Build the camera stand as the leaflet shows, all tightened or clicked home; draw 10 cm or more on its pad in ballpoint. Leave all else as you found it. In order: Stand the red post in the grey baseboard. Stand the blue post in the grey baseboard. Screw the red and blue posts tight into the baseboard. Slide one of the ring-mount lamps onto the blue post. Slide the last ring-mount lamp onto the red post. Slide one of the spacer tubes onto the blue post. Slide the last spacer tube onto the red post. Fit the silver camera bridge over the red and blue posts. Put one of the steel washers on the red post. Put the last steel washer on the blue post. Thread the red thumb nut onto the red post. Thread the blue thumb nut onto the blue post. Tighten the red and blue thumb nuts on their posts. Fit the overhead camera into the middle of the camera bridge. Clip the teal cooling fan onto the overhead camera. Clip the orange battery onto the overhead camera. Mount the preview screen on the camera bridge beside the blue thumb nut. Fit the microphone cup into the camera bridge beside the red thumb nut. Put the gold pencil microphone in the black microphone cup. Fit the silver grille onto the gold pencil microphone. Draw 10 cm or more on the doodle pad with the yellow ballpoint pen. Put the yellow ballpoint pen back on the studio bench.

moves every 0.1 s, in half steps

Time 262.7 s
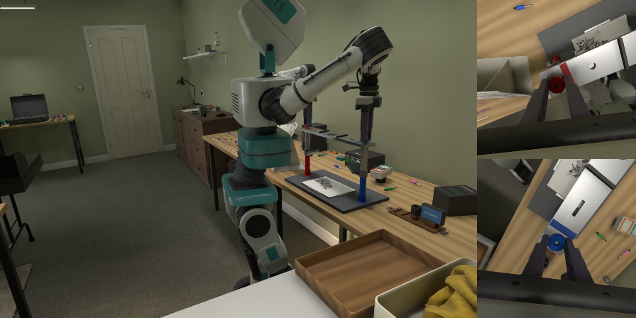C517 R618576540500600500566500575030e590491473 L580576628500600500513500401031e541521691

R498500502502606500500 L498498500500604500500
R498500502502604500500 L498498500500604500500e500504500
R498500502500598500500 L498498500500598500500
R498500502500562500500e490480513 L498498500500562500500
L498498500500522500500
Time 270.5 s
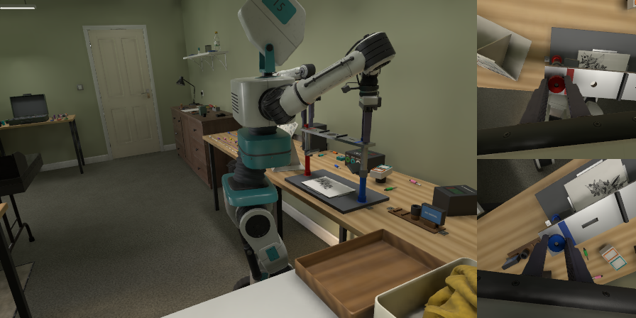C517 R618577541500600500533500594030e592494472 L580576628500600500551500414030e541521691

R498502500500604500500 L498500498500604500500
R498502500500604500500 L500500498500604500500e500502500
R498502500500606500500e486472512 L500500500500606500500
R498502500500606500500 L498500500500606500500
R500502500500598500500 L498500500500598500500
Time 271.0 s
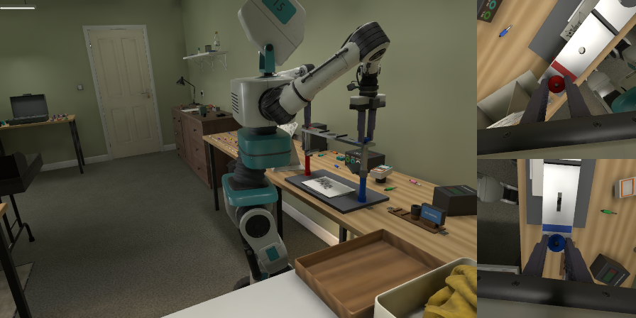C517 R618577541500600501595500533030e589488474 L580576628500600500465500406030e541522691

R500502500500560500500 L500500500500560500500
R500502500500522500500 L500500500500522500500
hold
hold
R500502500500498500510 L500500500500498500511
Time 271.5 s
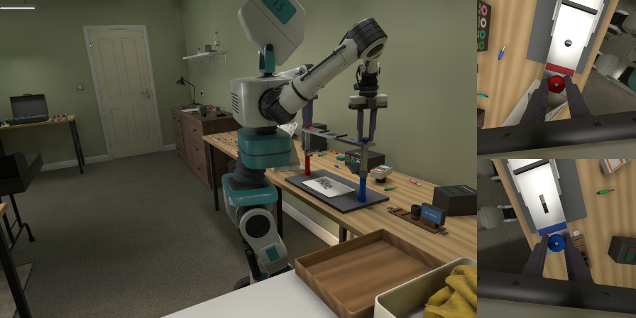C517 R618577541500600501600500495030e588486476 L580576628500600500433500426030e541523691

hold
hold
hold
hold
hold
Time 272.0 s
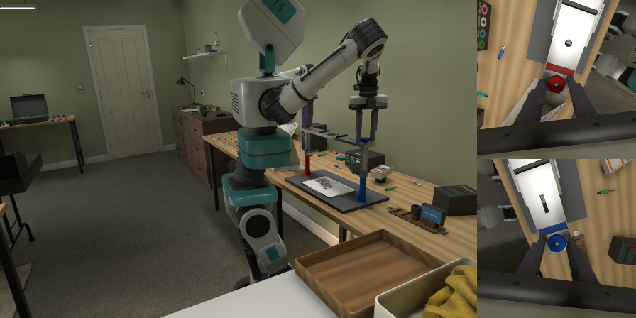C517 R618577541500600501600500496040e588486476 L580576628500600500434500425041e541523691

R500498502500492500500 L500500500500494500500
R500498500500456500500 L500500500500456500500
R500500500500416500500 L498500500500416500500
R500500500500398500500 L498500498500398500500e496488501
R500500500502394500500 L500500498500396500500
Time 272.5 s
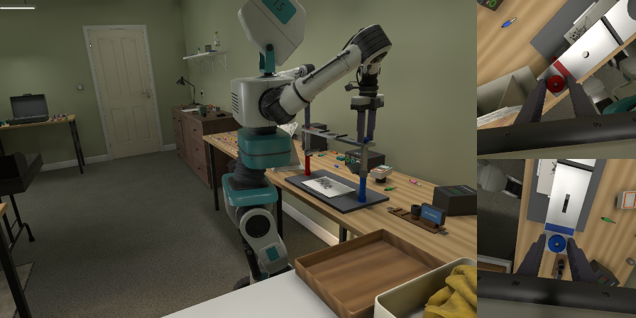C517 R618577541500600501583500555040e590490473 L580576628501600500490500401041e541522691

R500500500502394500500e510520489 L500500500500396500500
R500500498500394500500 L500502500500394500500
R500500500500394498500 L500500500500394500500
R500500500500396500500 L500500500498394500500
R500500500500396500500 L500500500498394500500e494488499
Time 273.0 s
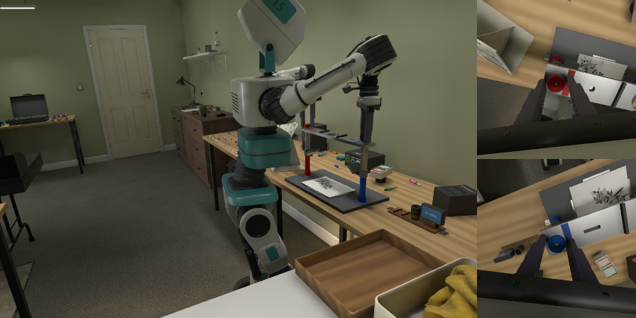C517 R618577541499600500508500600040e593496471 L580576628500600500571500430041e541520691

R500500500500394500500 L500502502500396500500
R498502500500394500500e507516497 L500500500500396500500
R500500500500396500500 L500500500500394500500
R500500500500394500500 L500500500500394500500
R500500498500394500500 L500500500500396500500e496488499
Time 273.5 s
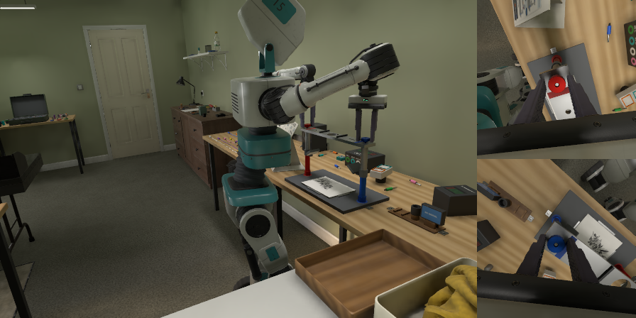C517 R618577540500600499415500552040e595502470 L580577628499600501595500531041e541518690

R500502500500396500500 L500500500500396500500
R500500500500396500500e504512499 L500500500500394498500
R502500500500394500500 L500500500500394498500
R500500500500394500500 L500500500498394500500
R500500500500394500500 L500500500498396500500
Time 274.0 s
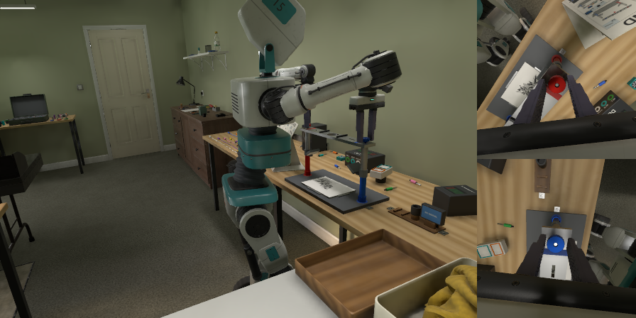C517 R618577540500600499406500466040e597507469 L580577628500600500535500594041e539516690

R500500500500394500500e504512499 L500500500500396500500e496488499
R500500500500396502500 L500500500500394500500
R500500500500396500500 L500500500500394500500
R500502500500394500500e502512498 L500502500500396500500
R500500500500394500500 L500500500500396500500e496488497
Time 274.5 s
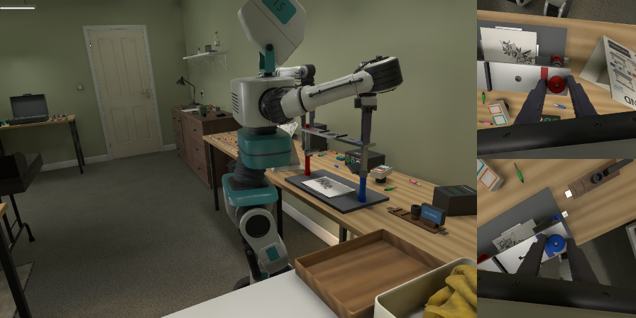C517 R618577540501600500488500401040e598510468 L580577628500600500433500574041e539514690

R500500500500394500500 L500500500500394500500
R500500500500394500500 L500500500500394500500
R500500500500396500500 L500500500500396500500
R500500500500402500500e502508500 L500500500500402500500e496488497
R500500500500438500500 L500500500500438500500
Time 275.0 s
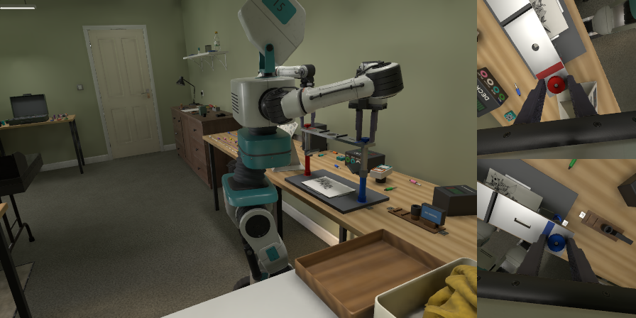C517 R618577540500600501572500431040e598514467 L580577628500600500401500489041e538512690

hold
hold
hold
R500500502500500500460 L500500500500500500460
hold
R500500500
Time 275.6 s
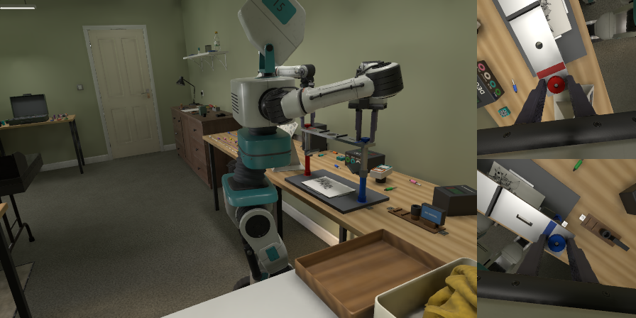C517 R618577541500600501575500434040e598514468 L580577628500600500401500486031e537511690

hold
hold
hold
R500500500500524500500 L498500500500524500500
R500500500500566500500 L498500500500566500500
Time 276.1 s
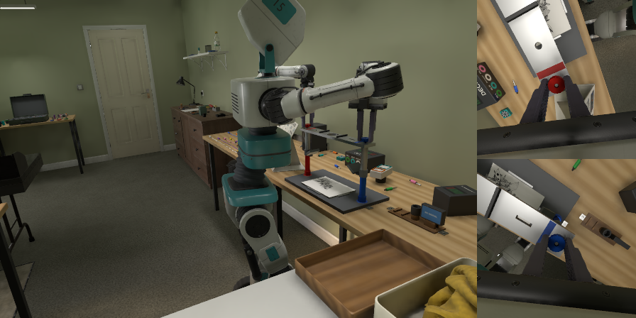C517 R618577541500600501570500429030e598514468 L580577628500600500400500493030e537511690

R500500500498596500500 L498500500500596500500
R500500500498604500500e497482504 L500500500500604500500
R500500500500604500500 L500500500500604500500
R500500500498604500500 L500500500500606500500e502504500
R500500500498606500500 L500500500502606500500
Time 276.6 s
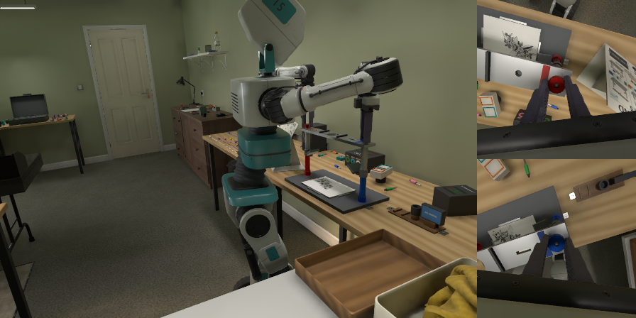C517 R618577541501600500483500401030e598511468 L580577628500600499436500577030e538514690

R500500498500606500500 L500500500502606500500
R500500498500606500500e495482503 L500500500500606500500
R500500500500606500500 L500500500500604500500
R500500498500606500500 L500500500500604500500e502502498
R500500498500606500500 L500500498500606500500
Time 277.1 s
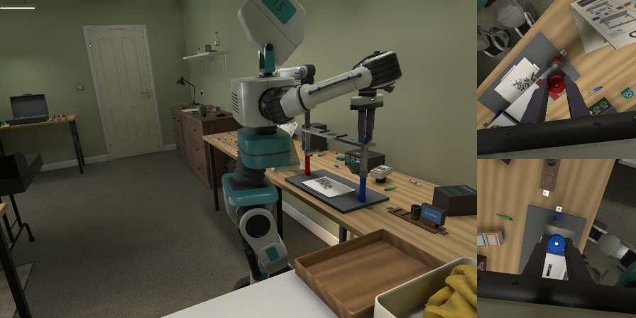C517 R618577541500600500408500461030e597507469 L580577628500600500530500595030e539516690

R498500498500604500500e495480507 L500500498500606500500
R498500498500604502500 L500500498500606500500
R498500498500606502500 L500500498500606500500
R498500500500606500500 L500500498500606500500
R498500500500604500500e493478505 L500500498500604500500e500502498
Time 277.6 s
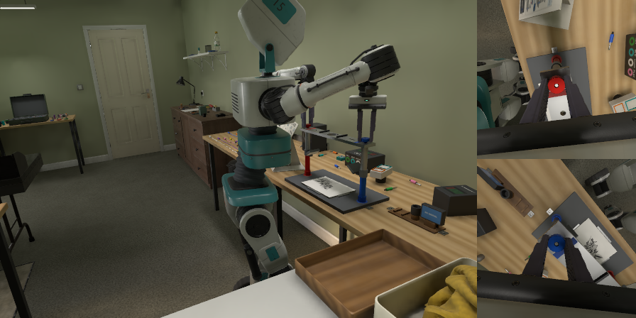C517 R618577541500600499418500557030e595502470 L580577628500600500597500526030e540519691

R498498500500604502500 L498500498500604500500
R498498500500606500500 L498500498500606500500
R498498500500606500500 L498500498500606500500
R498498500500604500500e489476504 L498500498500606500500
R498498500500604500500 L498500498500606500500
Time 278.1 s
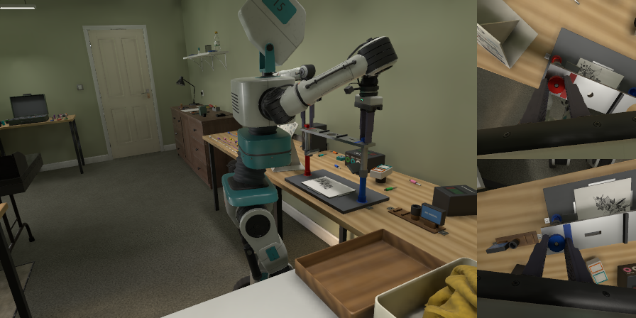C517 R618577541499600500502500600030e593497471 L580577628500600500575500433030e541520691

R498498500500606500500 L498500498500606500500e500502500
R498498500500606500500 L498498498500604500500
R498498502500606500500 L498498498500604500500
R498498502500604500500e486470512 L498498498500606500500
R498498502500604500500 L498498500500606500500
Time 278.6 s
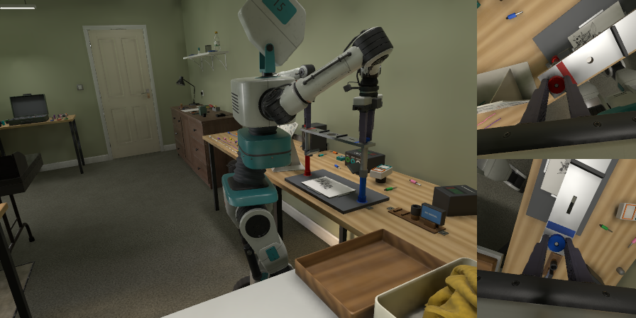C517 R618577541500600501585500552030e590490473 L580577628501600500485500401030e541522691

R498498502500606500500 L498498500502606500500e504502499
R498498502500582500500 L498498500502582500500
R500498502500538500500 L498498500500538500500
R500498502500510500500 L498498500500510500500
hold
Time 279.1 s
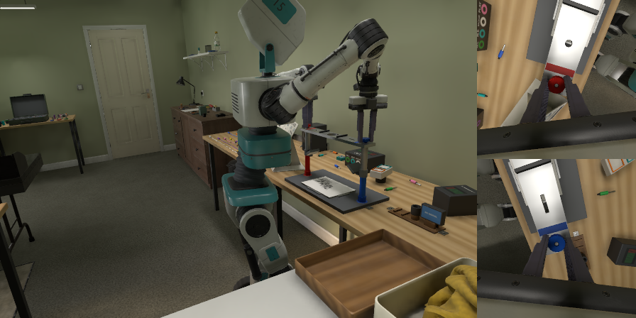C517 R618577541500600501600500498030e588486475 L580577628500600500434500425030e541523691

hold
R500498502500498500510 L498498500500498500511
hold
hold
hold
